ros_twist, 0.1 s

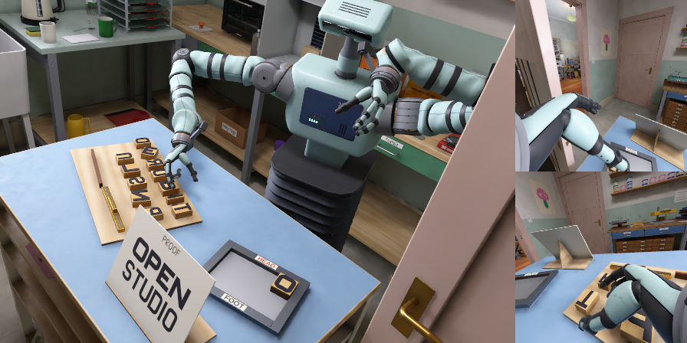R 476 -271 78, 31 74 -59, 92 -39 0, 39, tips 13 4 105, 12 75 105, 6 37 63. L 458 120 413, 52 -51 -69, -76 -64 -10, 81, tips 13 10 103, 18 -89 104, 3 -89 105. Base. Camera 1278 262 771, -78 -31 -55, -45 88 15

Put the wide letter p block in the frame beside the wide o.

right_twist: {linear: {x: -0.080, y: -0.213, z: -0.006}, angular: {x: -0.02, y: 0.00, z: -0.40}}
right_gripper: {position: 0.039}
right_thumb: {thumb_x: 0.000, thumb_y: 0.000, thumb_z: 0.000}
right_index: {index_x: 0.000, index_y: 0.000, index_z: 0.000}
right_middle: {middle_x: 0.000, middle_y: 0.000, middle_z: 0.000}
left_twist: {linear: {x: 0.000, y: 0.000, z: 0.000}, angular: {x: 0.00, y: 0.00, z: 0.00}}
left_gripper: {position: 0.081}
left_thumb: {thumb_x: 0.000, thumb_y: 0.000, thumb_z: 0.000}
left_index: {index_x: 0.000, index_y: 0.000, index_z: 0.000}
left_middle: {middle_x: 0.000, middle_y: 0.000, middle_z: 0.000}
cmd_vel: {linear: {x: 0.000, y: 0.000}, angular: {z: 0.00}}
